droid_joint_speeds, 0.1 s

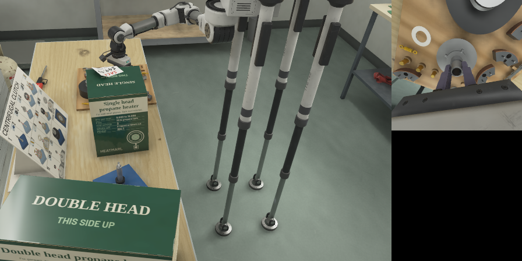R joints 79 80 -100 107 -103 84 -19, 669 -191 68, 0 0 -100, 75 -66 0, 25. Torso joints 676. Base. Camera 556 1378 1035, -14 -76 -64, -99 13 6

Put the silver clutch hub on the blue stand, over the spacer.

[0.02, 0.08, 0.09, 0.06, 0.09, 0.07, 0.02, 0.88, 0.000, 0.000, 0.000, 0.00]
